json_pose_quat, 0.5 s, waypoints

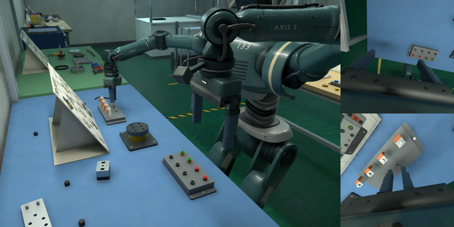R 469 -446 68, 1 0 -100, -50 -87 -1, 22. L 441 370 291, 0 0 -100, 0 -100 0, 110. Base. Camera 731 790 556, -38 -82 -42, -91 42 1
{"right": {"position": [0.469, -0.446, 0.068], "rotation": [0.003, -0.966, 0.259, -0.003], "gripper": 0.022}, "left": {"position": [0.441, 0.370, 0.291], "rotation": [0.000, 1.000, 0.001, 0.000], "gripper": 0.110}, "base": [0.000, 0.000, 0.000]}

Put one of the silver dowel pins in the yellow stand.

{"right": {"position": [0.469, -0.447, 0.036], "rotation": [0.003, -0.966, 0.259, -0.004]}}
